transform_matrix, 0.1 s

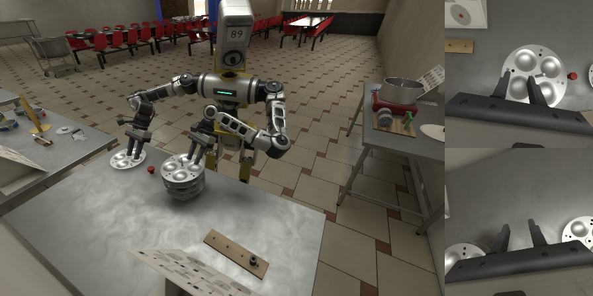R 484 -292 193, 54 -13 -83, -24 -97 0, 39. L 429 -29 196, 52 -24 -82, -41 -91 0, 36. Base. Camera 1003 310 740, -75 -28 -60, -34 94 -1
right matrix: 0.806 -0.235 0.543 0.484 -0.198 -0.972 -0.128 -0.292 0.558 -0.004 -0.830 0.193; gripper: 0.039
left matrix: 0.747 -0.412 0.522 0.429 -0.338 -0.911 -0.236 -0.029 0.572 0.000 -0.820 0.196; gripper: 0.036
base: 0.000 0.000 0.000

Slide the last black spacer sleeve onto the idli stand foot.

right matrix: 0.806 -0.236 0.543 0.484 -0.197 -0.972 -0.129 -0.292 0.558 -0.003 -0.830 0.193
left matrix: 0.770 -0.334 0.544 0.458 -0.272 -0.942 -0.194 0.017 0.578 0.001 -0.816 0.185
